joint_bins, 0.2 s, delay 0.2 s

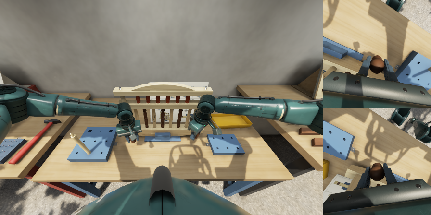R joints 84 43 -102 105 81 -75 23, 434 -173 162, 0 1 -100, -65 76 0, 35. L joints 90 35 -118 100 84 -62 81, 437 158 119, 0 0 -100, -25 97 0, 35. Torso joints 364. Base. Head 0 42. Camera 113 0 639, 75 0 -67, 0 -100 0

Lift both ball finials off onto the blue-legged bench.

109 118 128 109 114 139 174 0 115 121 126 114 121 136 114 0 128 128 128 128 128 128
